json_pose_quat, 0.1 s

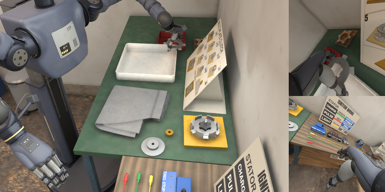R 415 -447 1052, 0 0 -100, 100 0 0, 96, tips 15 -12 123, 21 106 124, 4 106 125, -13 107 122, -28 104 102. L 373 540 939, -4 3 -100, -8 -100 -2, 96, tips 15 22 117, 21 -114 120, 4 -113 122, -12 -109 121, -28 -106 101. Camera 892 -688 1705, -39 65 -65, 87 49 -4
{"right": {"position": [0.415, -0.447, 1.052], "rotation": [0.000, -0.707, -0.707, 0.000], "gripper": 0.096, "thumb": [0.015, -0.012, 0.123], "index": [0.021, 0.106, 0.124], "middle": [0.004, 0.106, 0.125], "ring": [-0.013, 0.107, 0.122], "little": [-0.028, 0.104, 0.102]}, "left": {"position": [0.373, 0.540, 0.939], "rotation": [0.013, -0.999, 0.041, 0.023], "gripper": 0.096, "thumb": [0.015, 0.022, 0.117], "index": [0.021, -0.114, 0.120], "middle": [0.004, -0.113, 0.122], "ring": [-0.012, -0.109, 0.121], "little": [-0.028, -0.106, 0.101]}}

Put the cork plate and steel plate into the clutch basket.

{"left": {"position": [0.390, 0.486, 0.939], "rotation": [0.012, -0.992, 0.120, 0.023], "thumb": [0.014, 0.019, 0.119], "index": [0.021, -0.109, 0.121], "middle": [0.004, -0.110, 0.122]}}
